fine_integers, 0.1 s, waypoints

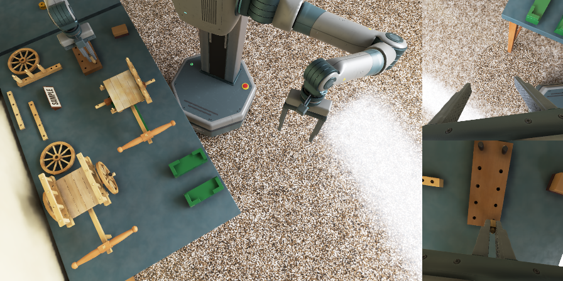R 415 -405 70, 0 0 -100, -81 59 0, 12. L 430 519 219, 28 11 -95, 1 -99 -11, 100. Base. Camera 853 395 1136, -28 -14 -95, -43 90 0
41495,-40521,7005,14297,-27954,22,1178,43025,51886,21945,-29973,15,-4234,10000,0,0,0

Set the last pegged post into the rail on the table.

43259,-43700,9163,14207,-27982,-21,0,43026,51940,21914,-29983,13,-4236,10000,-5,-4,-4
